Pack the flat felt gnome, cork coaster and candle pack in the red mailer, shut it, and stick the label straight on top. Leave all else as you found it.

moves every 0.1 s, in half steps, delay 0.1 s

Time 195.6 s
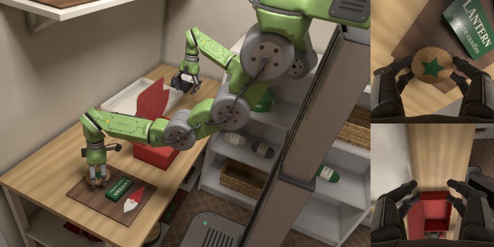C535 R522659549500600500591500458059t518462647i518538646m482538646r482462646e583604501 L445693435499600500529501404078t519547647i518454646m482454647r482547646e517620413

L589432488500508500500
L597444490500508498500r500484499e586520477
L601454501500510498500e580516479
L598458518500512498500
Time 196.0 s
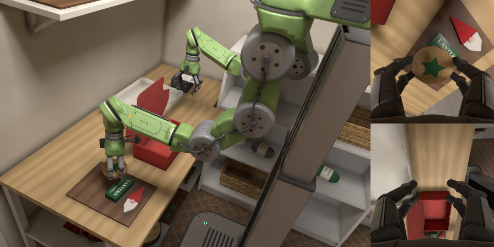C535 R523659549500600500591500458059t518462647i518538646m482538646r482462646e583604501 L463683434499600501524501403078t519547647i518454647m482455647r482547646e537625408

L589468541500512498500
L579480564500510498500
L567490585500510496500
L557498597500512496500
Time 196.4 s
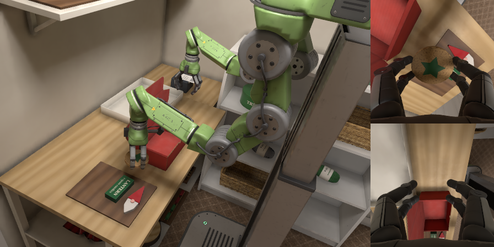C535 R523659549500600500591500458059t518462647i518538646m482538646r482462646e582604501 L480678447499600500516500401078t519547647i518454647m482455647r482547646e546624407

L549500599500510498500
L547502602502510500500
L547504602502510500500
L547506602502510498500
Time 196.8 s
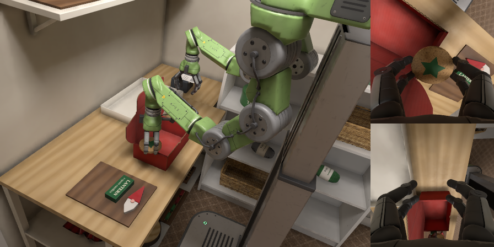C535 R522659549500600500591500458059t518462647i518538646m482538646r482462646e582604501 L490679469499600500508500400078t519547647i518454647m482455647r482547646e543623413

L547508600502508498500
L543510598502508500500
L535510583502506500500
L527506564502504500500
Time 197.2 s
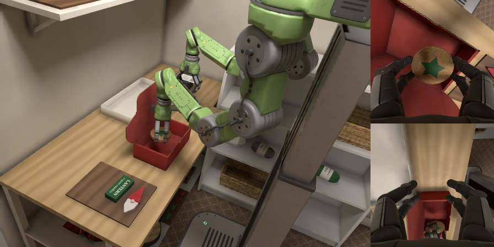C535 R523659549500600500591500458059t518462647i518538646m482538646r482462646e583604501 L498681489500600500503500400078t519547647i518454647m482455647r482547646e540621424

L518502534
L507500509502502500500
L502500498
hold
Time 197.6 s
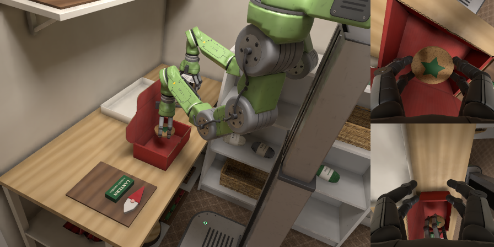C535 R523659549500600500591500458059t518462647i518538646m482538646r482462646e583604501 L500682494500600500501500400078t519547647i518454647m482455647r482547646e539620427

hold
hold
L498518498
L496540498
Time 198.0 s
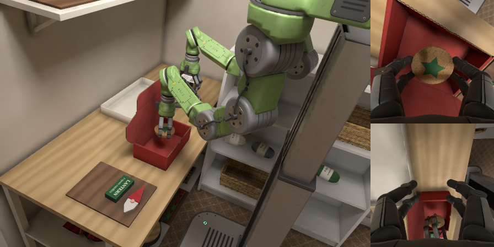C535 R523659549500600500591500458059t518462647i518538646m482538646r482462646e583604501 L500683494500600500501500400078t519547647i518454647m482455647r482547646e539620427

L498562496
L500572496
L502568498
L502556498
